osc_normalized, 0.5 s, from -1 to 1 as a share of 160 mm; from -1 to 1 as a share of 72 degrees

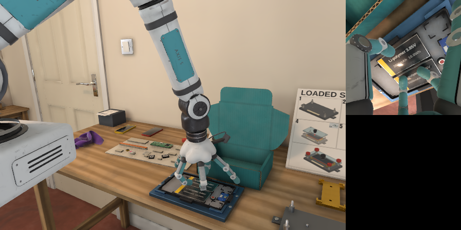R 460 -295 36, 14 -3 -99, -96 24 -14, 54, tips 0 -36 137, 104 -34 136, 20 28 135, -21 28 135, -103 -34 136. Base. Camera -210 -449 442, 91 32 -27, 32 -95 -4

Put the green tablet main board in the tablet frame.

[0.037, 0.028, 0.097, -0.003, 0.001, 0.007, 0.40, 0.000, 0.045, -0.026, 0.021, -0.008, -0.017, -0.016, -0.024, -0.008, 0.017, -0.022, -0.004, -0.034, -0.011, -0.027, 0.000, 0.000, 0.000]
